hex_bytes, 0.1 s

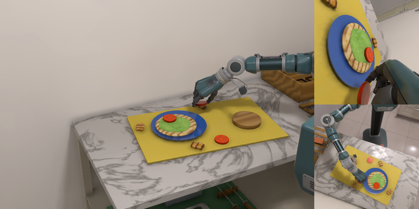R 171 848 1507, -21 89 42, -90 -1 -43, 33, tips 15 13 125, 15 80 126, 6 44 73, -10 41 65, -21 39 58. Base. Camera 920, -1 49 87, 100 1 0

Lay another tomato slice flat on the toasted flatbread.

83D9127E47DA7DD7B5B13800800800800800800800800800800800800800800800800800800
